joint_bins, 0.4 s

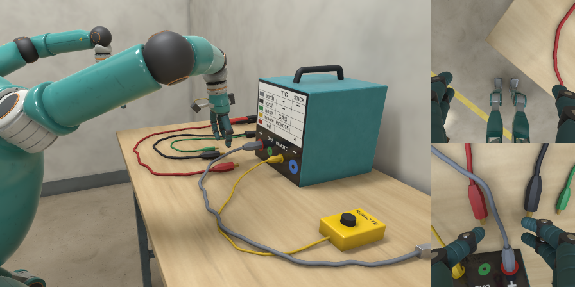R joints -24 122 48 95 -74 75 153, 500 -446 90, 15 -7 -99, 65 76 4, 47, tips 0 -33 145, 12 32 147, -12 32 147. L joints 125 50 -73 92 -75 98 -19, 507 62 140, 0 0 -100, 0 -100 0, 126, tips 0 75 145, 12 -74 147, -12 -74 147. Torso joints 386. Base. Camera -274 -884 410, 80 48 -35, 52 -86 0

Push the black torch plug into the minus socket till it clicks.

125 150 136 150 131 123 180 97 128 128 128 128 128 128 128 128 128 128 128 128 128 128 128 128 255 128 128 128 128 128 128 128 128 128 128 128 128 128
